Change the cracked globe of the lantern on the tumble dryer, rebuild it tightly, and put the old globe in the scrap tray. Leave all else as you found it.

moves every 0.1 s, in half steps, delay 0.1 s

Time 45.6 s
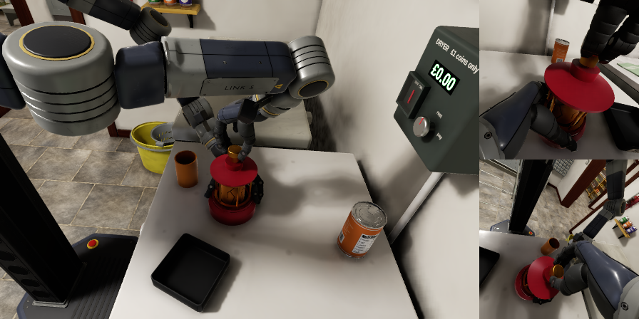C541 R503593363500600500420500561023t517528624i524565625m506566626r490543556l478542551e457534320 L503630364493564424400500509096t516514622i521396625m504392625r488394623l472398603e439566464

Rt496516495m501490496r500501500
Rt497512497i499495499m501493498
R496498502500502500500t499504499i500498500m500497499r500501500
R496500502500510500500t501499500i500501500m499500500r500499500
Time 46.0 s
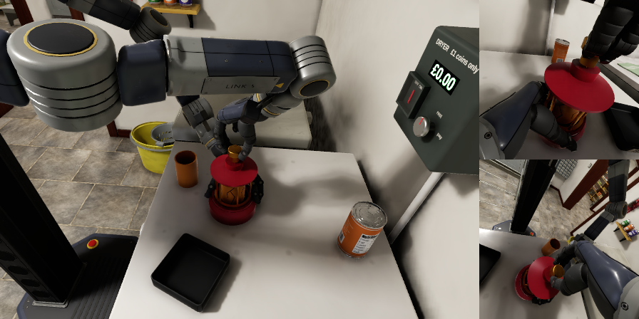C541 R503593363500600501420500559023t516528624i524565625m507566626r490543556l478542551e457534321 L503630364493564424400500509096t515514622i521396625m504392625r488394623l472398603e439566464

R498500503500538500500t501498500i500502500m499502500r500499500
R498500503500568500500t500497500i500504500m499503500e484522408
R496500499502588501500t499497500m500503500
R494498498502600501500i500502500e458530385
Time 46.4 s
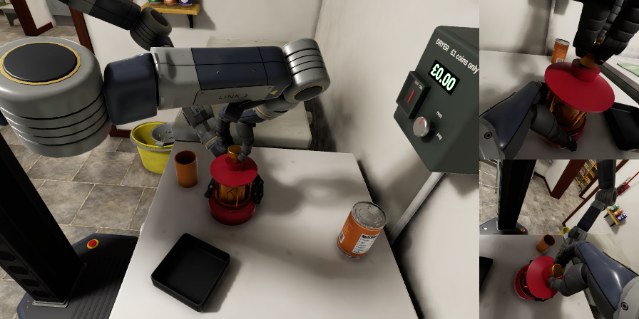C541 R503593364501600500438501579028t517525624i524568625m506568626r490542556l478542551e455537309 L503630364493564424400500509096t515514622i521396625m504392625r488394623l472398603e439566464

R496496499502606501500t500498500i499500500m500502500
R496498499502602501500t499499500r500499502l500499501e455508415
R497498500503596500500t499499500i500501500r500498506l501498505
R498498503503586500500i500501500m501500499r500499505l500499504e476480454
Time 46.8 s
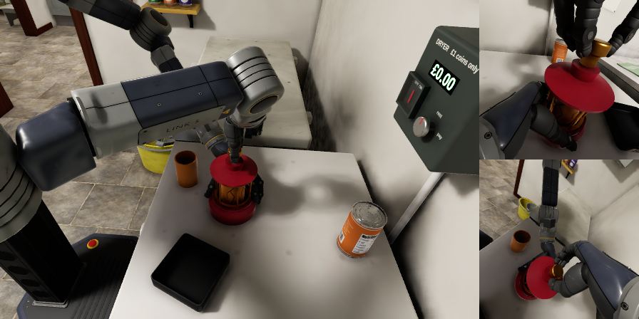C541 R503593363500600499518501598032t517523624i524570625m505571626r490542557l478541551e443541284 L503630364493564424400500509096t515514622i521396625m504392625r488394623l472398603e439566464

R498498503501578498500t499499500l500499503e486478471
R497498500500574500500r500500502l501498503
R497498500502574501500r500500502l501498503
R497498500502574501500i500501500
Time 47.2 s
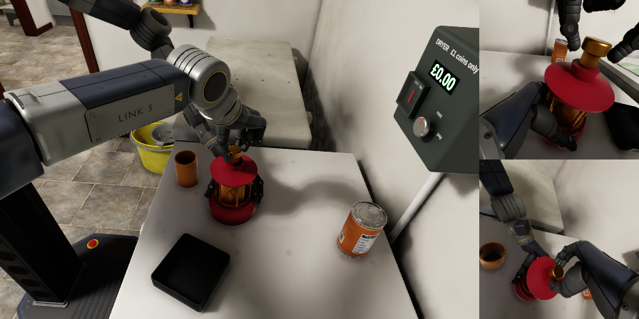C541 R503593363500600500569500573034t516522624i524571625m506571625r490541562l478539556e442535279 L503630364493564424400500509096t515514622i521396625m504392625r488394623l472398603e439566464

R497498500500576500500r500500502
R500498500500584500500r500500502l500501501
R501500498500592500500r500500502e533508554
R500498500500602500500r500500502l500501501
